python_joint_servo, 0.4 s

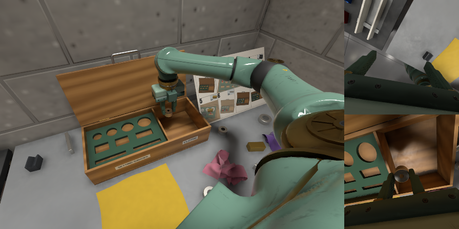R joints 66 59 -66 94 111 -109 86, 475 -365 157, 0 1 -100, -33 -95 -1, 33. L joints 78 66 -62 123 139 -131 104, 378 300 280, -1 0 -100, 0 -100 0, 110. Torso joints 390. Base. Head -42 45. Camera 109 -55 609, 52 -47 -71, -67 -74 0
right.servo_j([1.156, 1.034, -1.157, 1.648, 1.938, -1.900, 1.506])
right.gripper.move(0.033)
left.servo_j([1.356, 1.149, -1.085, 2.155, 2.427, -2.291, 1.820])
left.gripper.move(0.110)
torso.move(0.390)
base.move(0.000, 0.000, 0.000)
head.move(-0.735, 0.784)

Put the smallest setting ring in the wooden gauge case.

right.servo_j([1.243, 0.765, -1.205, 1.460, 1.910, -1.951, 1.605])
right.gripper.move(0.000)
left.servo_j([1.355, 1.150, -1.084, 2.155, 2.427, -2.290, 1.818])
